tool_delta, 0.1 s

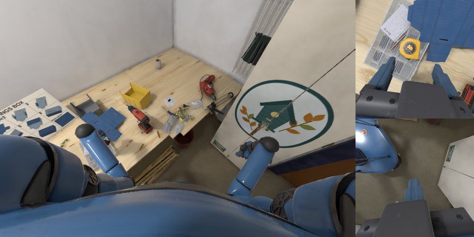R 380 741 223, -17 98 9, 46 0 89, 0. L -510 708 304, -33 93 19, 51 0 86, 79. Base. Camera 1684, 0 83 55, 100 0 0

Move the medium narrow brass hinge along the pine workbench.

R500500500 L497515499499500503500 B501501512
